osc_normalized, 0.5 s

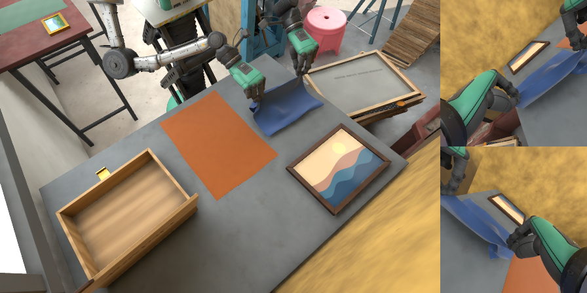R 519 -26 901, 31 4 -95, 94 15 31, 0, tips 15 42 123, 24 49 125, 6 42 123, -10 43 56, -22 42 51. L 523 166 900, 31 -7 -95, -93 17 -31, 0, tips 16 -38 124, 23 -45 124, 7 -50 127, -10 -43 56, -22 -42 51. Base. Camera 894 -417 1537, -42 25 -87, 60 80 -6

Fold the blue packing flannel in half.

[-0.348, 0.012, -0.265, 0.040, -0.191, 0.016, 0.99, 0.000, 0.000, 0.000, 0.000, 0.000, 0.000, 0.000, 0.000, 0.000, 0.000, 0.000, 0.000, 0.000, 0.000, 0.000, -0.343, 0.007, -0.275, -0.024, -0.184, 0.001, 1.00, 0.000, 0.000, 0.000, 0.000, 0.000, 0.000, 0.000, 0.000, 0.000, 0.000, 0.000, 0.000, 0.000, 0.000, 0.000, 0.000, 0.000, 0.000]
